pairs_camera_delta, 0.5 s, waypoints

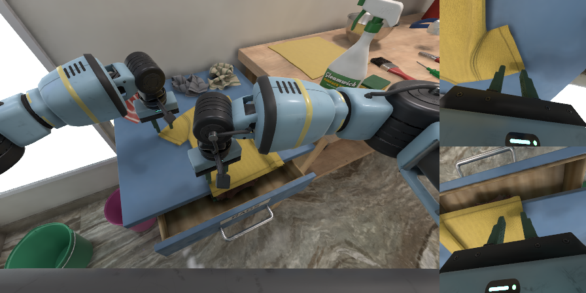R -10 80 463, 0 62 79, -91 33 -25, 33. L -186 -66 574, -7 49 87, -91 33 -26, 32. Base. Head 0 52. Camera 569, 0 -62 -79

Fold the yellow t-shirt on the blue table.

R: position x=+0 y=+12 z=+15 rotation rx=+0.1 ry=-0.1 rz=+0.1 | L: position x=-1 y=+9 z=+14 rotation rx=-0.1 ry=+0.1 rz=-0.1 | base forward=+0 left=+0 turn_left=+0.0
